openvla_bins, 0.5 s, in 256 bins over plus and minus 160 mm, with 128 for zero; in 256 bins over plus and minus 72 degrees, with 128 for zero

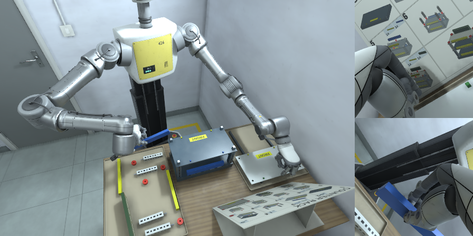R -161 110 895, 43 42 80, -38 -72 58, 8, tips 17 39 135, 26 64 137, 7 63 137, -11 43 71. L 498 259 865, 9 84 54, -27 -50 82, 0, tips 22 -48 87, 19 -52 135, 7 -47 81, -11 -43 72. Base. Camera 871, -2 -71 -71

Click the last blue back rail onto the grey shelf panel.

214 124 87 122 124 133 0 128 128 128 128 128 128 128 128 128 128 128 128 131 133 133 129 128 129 0 128 128 128 128 128 128 128 128 128 128 128 128 128 128 128
